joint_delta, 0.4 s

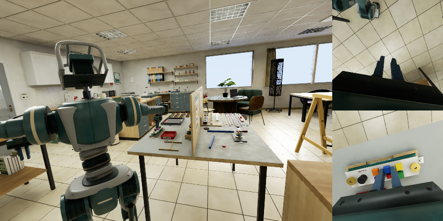R joints 70 64 -70 52 -92 82 122, 498 -569 59, 9 8 -99, 70 -71 1, 18. L joints 72 94 -76 130 -92 86 37, 300 381 112, 1 0 -100, -2 100 0, 19. Torso joints 412. Base. Camera -817 -3 492, 87 -45 -19, -47 -88 -7

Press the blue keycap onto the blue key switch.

R501502499505498504504482 L501500501500501502501500 T499 B500500500
